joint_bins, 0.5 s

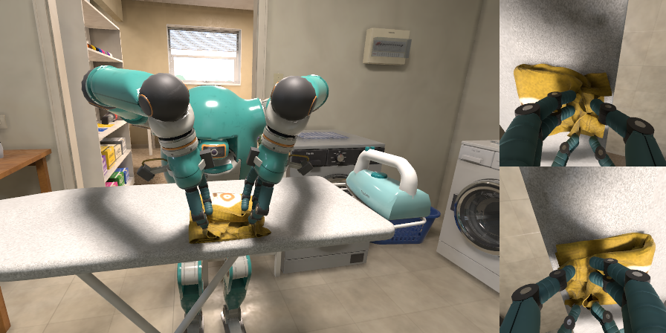R joints 130 40 -100 49 -47 89 37, 613 -69 924, -22 23 -95, -97 4 23, 18, tips 0 -19 146, 12 17 146, -12 16 146. L joints 131 31 -101 38 -45 93 29, 615 29 926, -24 -22 -95, 97 -9 -22, 19, tips 0 19 145, 12 -17 146, -12 -18 147. Torso joints 368. Camera 1115 -94 1165, -94 22 -28, 22 98 2

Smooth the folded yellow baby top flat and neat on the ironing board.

127 123 128 117 128 132 124 37 128 129 128 128 128 128 128 128 128 127 122 128 116 128 133 123 37 128 127 128 128 128 128 128 129 128 128
